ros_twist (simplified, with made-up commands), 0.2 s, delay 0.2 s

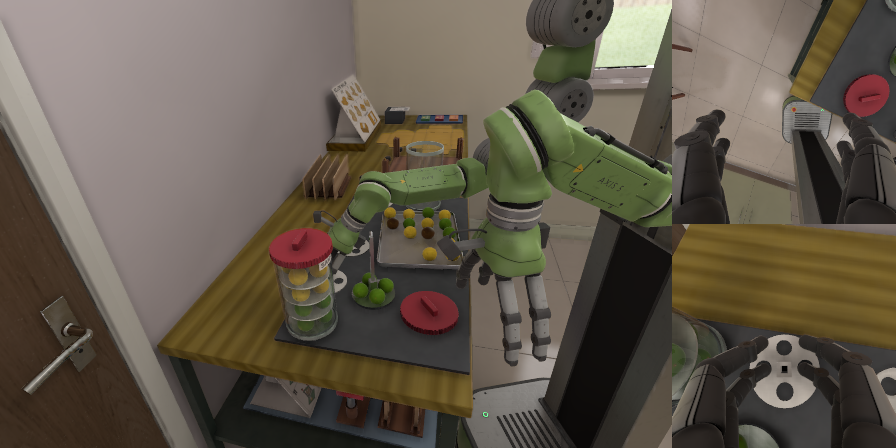R 630 -203 60, 56 -13 -82, -22 -97 0, 33, tips 18 -25 146, 18 25 146, -18 25 147, -18 -25 147. L 402 222 246, 0 0 -100, 0 -100 0, 126, tips 18 74 147, 18 -74 147, -18 -74 147, -18 74 147. Base. Camera 646 591 632, -7 -87 -50, -99 13 -8

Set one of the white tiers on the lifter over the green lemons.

right_twist: {linear: {x: 0.003, y: -0.004, z: -0.005}, angular: {x: 0.00, y: 0.00, z: 0.00}}
right_gripper: {position: 0.018}
right_thumb: {thumb_x: 0.000, thumb_y: -0.003, thumb_z: -0.005}
right_index: {index_x: 0.000, index_y: -0.010, index_z: -0.007}
right_middle: {middle_x: 0.000, middle_y: -0.010, middle_z: -0.010}
right_ring: {ring_x: 0.000, ring_y: 0.008, ring_z: -0.010}
left_twist: {linear: {x: 0.000, y: 0.000, z: 0.000}, angular: {x: 0.00, y: 0.00, z: 0.00}}
left_gripper: {position: 0.126}
left_thumb: {thumb_x: 0.000, thumb_y: 0.000, thumb_z: 0.000}
left_index: {index_x: 0.000, index_y: 0.000, index_z: 0.000}
left_middle: {middle_x: 0.000, middle_y: 0.000, middle_z: 0.000}
left_ring: {ring_x: 0.000, ring_y: 0.000, ring_z: 0.000}
cmd_vel: {linear: {x: 0.000, y: 0.000}, angular: {z: 0.00}}
